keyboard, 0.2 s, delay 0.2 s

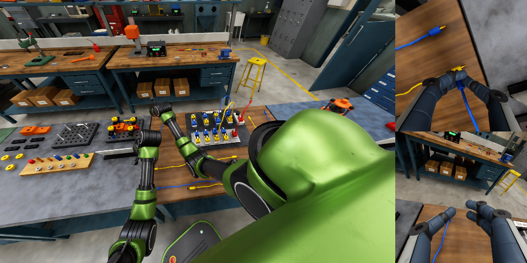R -250 582 741, 0 48 88, 92 -34 19, 18, tips 0 -18 145, 12 17 146, -12 16 146. L -260 649 345, 1 100 -7, -94 3 33, 0, tips 0 9 144, 12 1 143, -12 -13 146. Base. Head -38 48. Camera 732, 0 75 66, 100 0 0

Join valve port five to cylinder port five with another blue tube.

R> a4 f27 w9 i1 e1
